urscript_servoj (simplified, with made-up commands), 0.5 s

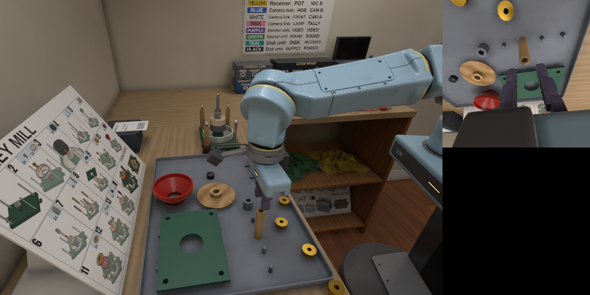R joints -48 70 -58 54 26 93 139, 666 315 117, 0 0 -100, -28 96 0, 27. Torso joints 581. Camera 710 713 451, 8 -86 -50, -100 -9 0
servoj([-0.8325, 1.2214, -1.0097, 0.9397, 0.4590, 1.6290, 2.4314])
rq_move(160)
set_torso([0.581])

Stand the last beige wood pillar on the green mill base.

servoj([-0.8443, 1.2683, -1.0234, 0.9561, 0.5246, 1.5854, 2.4324])
